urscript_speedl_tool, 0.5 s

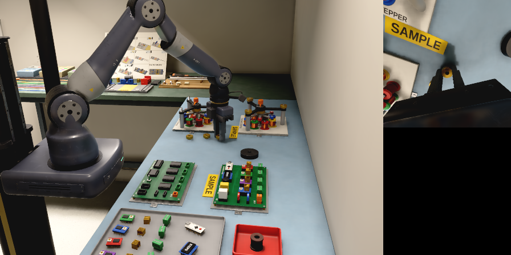R 87 521 1228, 0 100 0, 47 -1 -88, 24. Base. Camera 540, -1 37 93, 100 3 0

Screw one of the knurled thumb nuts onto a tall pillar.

speedl(in_tool([0.033, -0.061, -0.095, 0.00, 0.01, -1.59]), a=5)
rq_move(255)
set_base([0.000, 0.000, 0.000])
